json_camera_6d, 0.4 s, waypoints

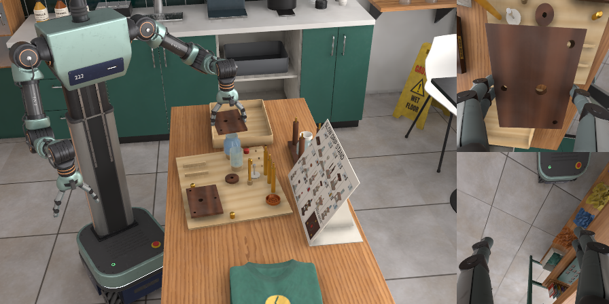R -550 193 1770, 4 83 55, 83 -34 45, 126, tips 0 -75 146, 12 74 147, -12 74 147. L 0 -134 2058, 4 83 55, -98 15 -15, 116, tips 0 67 147, 12 -66 147, -12 -66 147. Base. Camera 1230, -4 -83 -55
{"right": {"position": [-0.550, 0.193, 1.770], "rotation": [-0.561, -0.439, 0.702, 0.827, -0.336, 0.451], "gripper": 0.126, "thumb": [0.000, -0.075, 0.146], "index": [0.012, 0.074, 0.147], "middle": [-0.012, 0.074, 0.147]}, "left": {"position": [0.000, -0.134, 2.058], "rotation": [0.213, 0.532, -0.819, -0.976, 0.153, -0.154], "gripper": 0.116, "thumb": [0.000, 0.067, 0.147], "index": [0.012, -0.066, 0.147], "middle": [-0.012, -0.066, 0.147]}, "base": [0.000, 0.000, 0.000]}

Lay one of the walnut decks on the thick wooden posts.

{"right": {"position": [-0.553, 0.194, 1.770], "rotation": [-0.561, -0.438, 0.702, 0.827, -0.338, 0.449], "gripper": 0.126, "thumb": [0.000, -0.075, 0.146], "index": [0.012, 0.074, 0.147], "middle": [-0.012, 0.074, 0.147]}, "left": {"position": [-0.003, -0.136, 2.057], "rotation": [0.213, 0.532, -0.819, -0.976, 0.155, -0.153], "gripper": 0.101, "thumb": [0.000, 0.037, 0.149], "index": [0.012, -0.041, 0.150], "middle": [-0.012, -0.041, 0.150]}, "base": [0.005, 0.011, -0.020]}
